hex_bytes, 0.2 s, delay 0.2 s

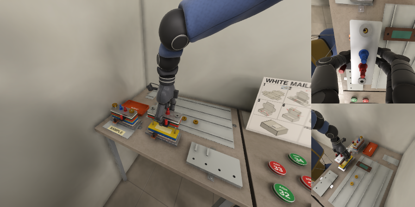R 42 345 392, 0 100 1, 47 -1 88, 50, tips 0 -36 177, 15 37 178, -15 37 178. Base. Head 7 34. Camera 472, 0 56 83, 100 0 0

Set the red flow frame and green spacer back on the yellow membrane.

7F77F482D80F81A801C4D800800800800800800800800800800800800800800
